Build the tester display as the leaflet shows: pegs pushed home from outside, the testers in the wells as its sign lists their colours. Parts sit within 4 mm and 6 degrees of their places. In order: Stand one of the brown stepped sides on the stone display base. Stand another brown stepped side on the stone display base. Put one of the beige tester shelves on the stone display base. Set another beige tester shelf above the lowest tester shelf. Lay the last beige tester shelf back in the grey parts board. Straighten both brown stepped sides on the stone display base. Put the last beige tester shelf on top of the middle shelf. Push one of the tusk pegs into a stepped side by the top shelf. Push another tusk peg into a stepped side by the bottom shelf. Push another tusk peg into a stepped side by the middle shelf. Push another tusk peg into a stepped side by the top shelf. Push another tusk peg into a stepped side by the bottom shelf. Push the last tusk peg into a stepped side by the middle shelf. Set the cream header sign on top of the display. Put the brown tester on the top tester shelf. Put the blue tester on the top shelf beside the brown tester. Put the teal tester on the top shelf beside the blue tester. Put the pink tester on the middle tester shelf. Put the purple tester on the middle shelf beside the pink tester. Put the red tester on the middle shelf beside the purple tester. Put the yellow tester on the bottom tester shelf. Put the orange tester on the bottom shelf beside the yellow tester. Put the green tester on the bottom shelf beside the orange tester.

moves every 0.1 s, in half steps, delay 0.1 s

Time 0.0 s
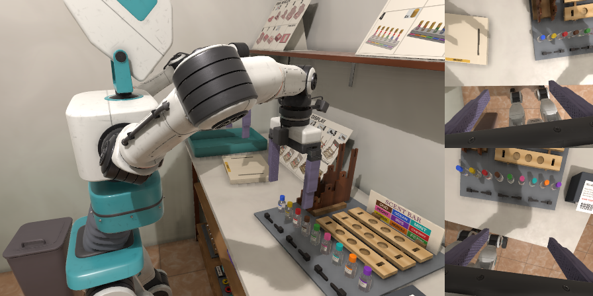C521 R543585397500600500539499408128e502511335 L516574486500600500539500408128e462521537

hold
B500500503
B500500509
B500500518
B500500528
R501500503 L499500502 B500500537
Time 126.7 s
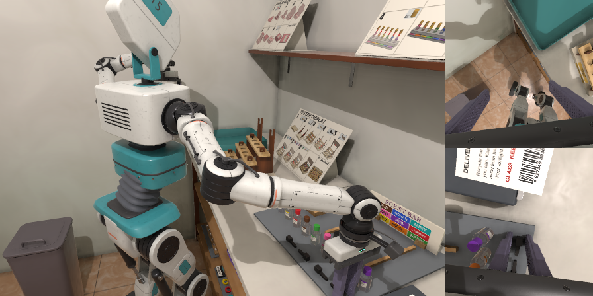C521 R577647377500600500408500460028e503566379 L432574591500600500598500483128e361528598

R500500500500500500472
R500500500
hold
hold
hold
hold
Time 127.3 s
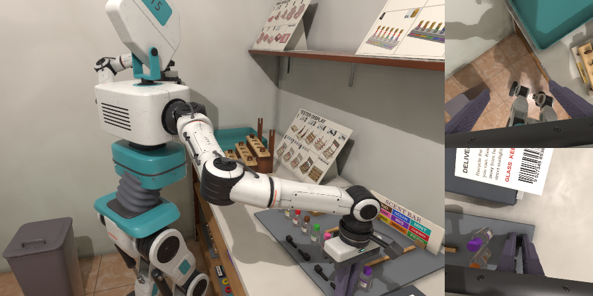C521 R577647377500600500408500460013e503566379 L432574591500600500598500483128e361528598

hold
R500488500
R499470502
R492454527500502500500
R484444562500504500500
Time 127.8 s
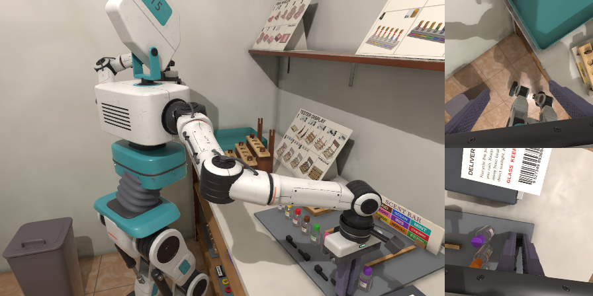C521 R577643377501600500408500460013e502565379 L432574591500600500598500483128e361528598

R476440585499506502500e487490495
R473442592501506503500e490496497
R473450595502506501500e498496499
R473458599502506501500e506496501
R473466604e514498503
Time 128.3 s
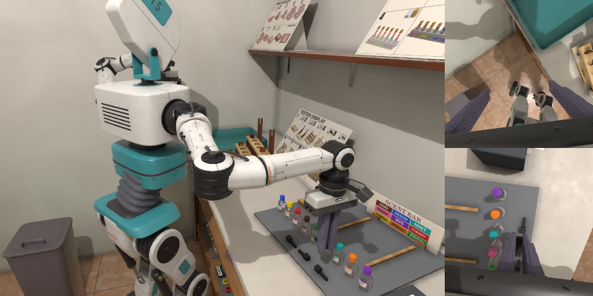C521 R570627401501600499406501465013e499562377 L432574591500600500598500483128e361528598

R471474607504504502500e526498507
R470484609503506504500e535500510
R470490609502506501500e542498514
R470494609502506501500e551496519
R470496609502506501500e558494523
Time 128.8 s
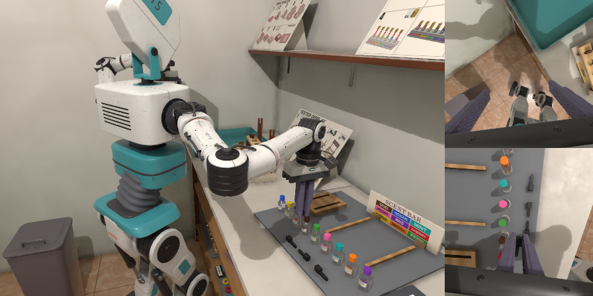C521 R562622430501600499405500469013e506561379 L432574591500600500598500483128e361527598

R472494610502506501500e568490530
R470494609502504501500e573488537
R469496606502504501500e578486549
R471496607502506501500e582480558
R472494610502506501500e584480568
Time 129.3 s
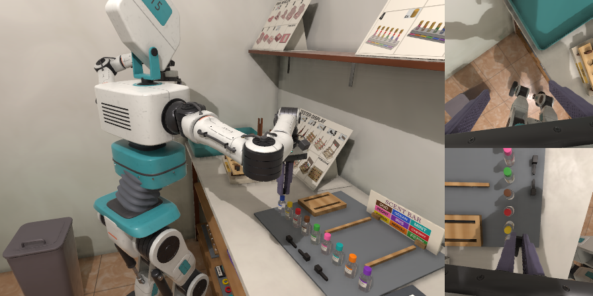C521 R555621457500600499404500473013e525558389 L432574591500600500598500482128e361528598

R470494609502506501500
R470494609503506499500
R470496609503506499500
R471494607502506501500
R471494607e550476609
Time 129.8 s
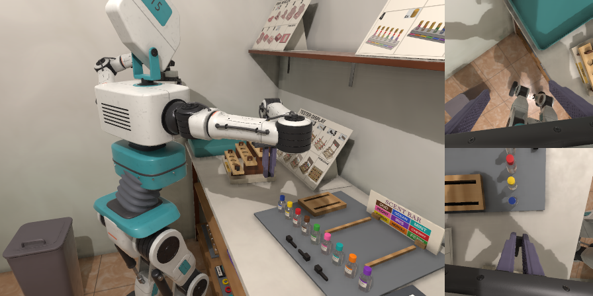C521 R546619490500600499402500480013e547552413 L432574591500600500598500483128e361528598

R470494609502504501500e540472615
R470494609503506499500
R471500603503506499500
R476510594
R482520570502502501500
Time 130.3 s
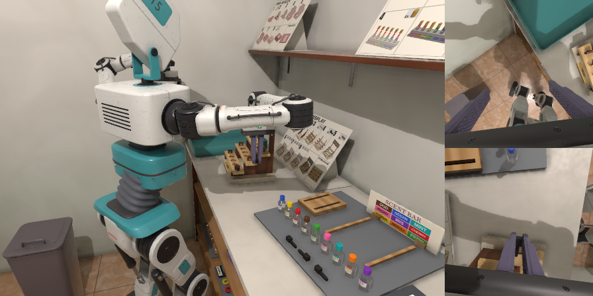C521 R538618519500600499401500484013e557547445 L432574591500600500598500483128e361528598

R491528541
R499524515
R501512503
hold
hold
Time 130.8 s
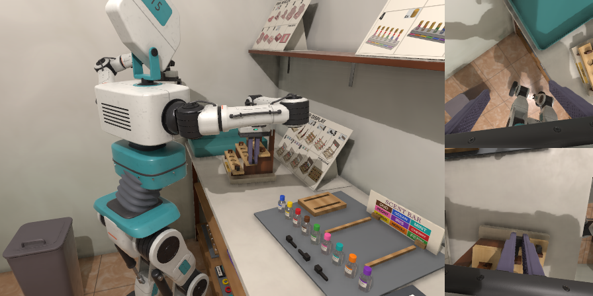C521 R536623527500600500401500485013e558548456 L432574591500600500598500482128e361528598

R500500500
R499504502
R498508504
R499508506
R498506508
R499502511
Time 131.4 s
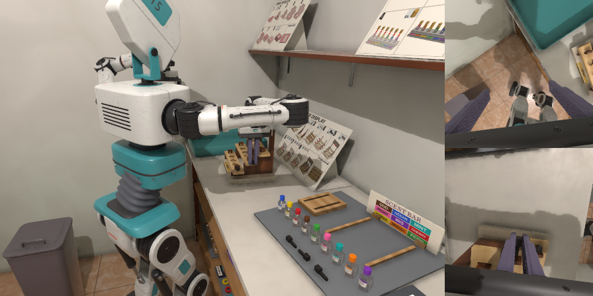C521 R536625528500600500401500485013e558549457 L432574591500600500598500483128e361528598

R498500512
R498500512
R499500511
R499500511
R499500511
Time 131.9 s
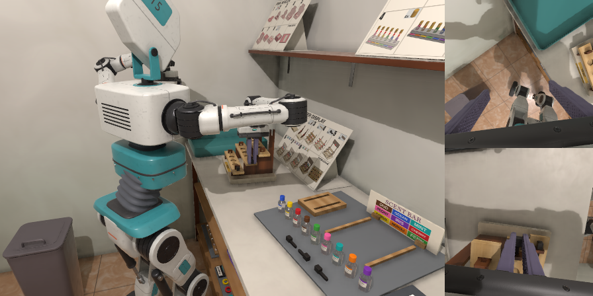C521 R535625531500600500401500485013e558549460 L432574591500600500598500483128e361528598

R499500511
R498500512
R498500512
R499500511
R499500511
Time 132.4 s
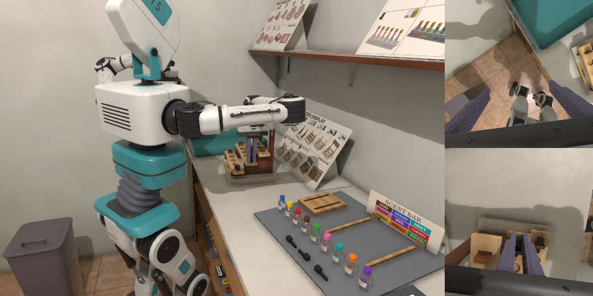C521 R535625534500600500401500485013e557549463 L432574591500600500598500483128e361528598

R499500511
R499500511
hold
R501500498
R502502492
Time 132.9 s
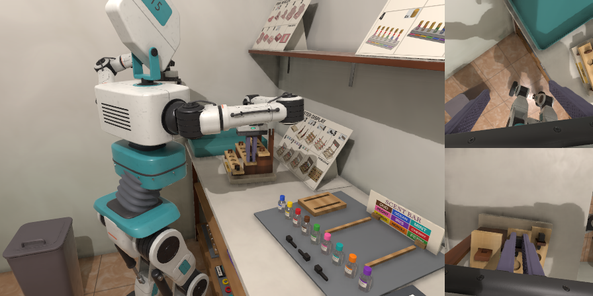C521 R534625536500600500401500485013e557549466 L432574591500600500598500483128e361528598

hold
R499500497500502500500
hold
R500500500
R500500500500500500514
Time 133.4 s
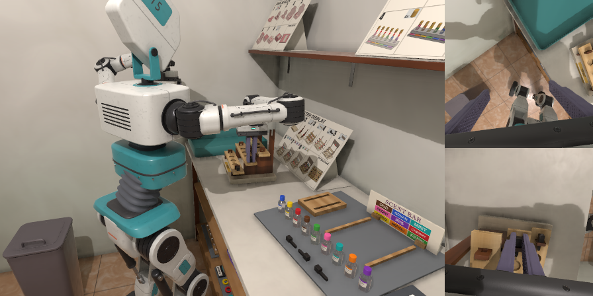C521 R534625535500600500401500486013e557549465 L432574591500600500598500483128e361528598

R500500500500500500508
hold
hold
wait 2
R501494498
R501474494
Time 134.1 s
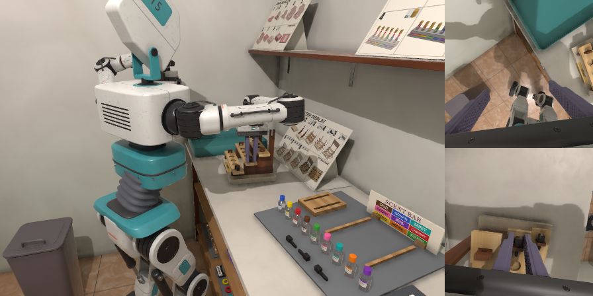C521 R534625535500600500401500486021e557549465 L432574591500600500598500483128e361528598

R502456483
R501448464500498500500
R503456445500496500500
R504484418500496500500e501492419
R505510398498496499500
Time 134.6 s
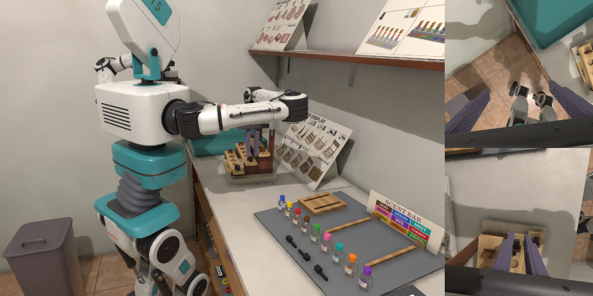C521 R535614528500600500401500484021e558545456 L432574591500600500598500483128e361528598

R504520393498494499500
R504522393497494501519
R504520393499494502500
R505520391499494502500
R506520392498494499500
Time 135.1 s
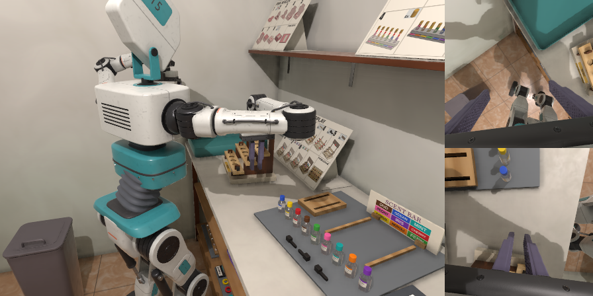C521 R536619499500600501402500479021e553550426 L432574591500600500598500483128e360528598

R506520392497494501500
R510520394497496501500
R518520396498496499500
R525520395498494499500e399522413
R530520395498494499500e398520428
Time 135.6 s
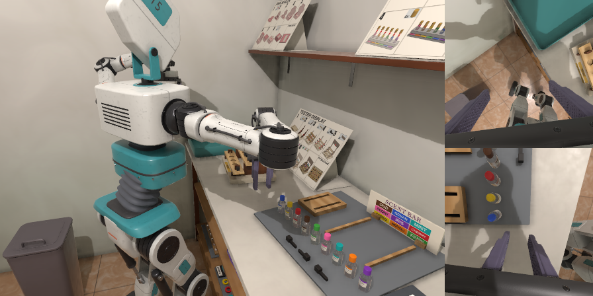C521 R539624470500600501403500474040e532556394 L432574591500600500598500483128e360528598

R535520398497494501500e407514445
R540520401497494501500e416508457
R544520403498494499500e429502471
R545520401498494499500e439502478
R545520401498494499500e450500484
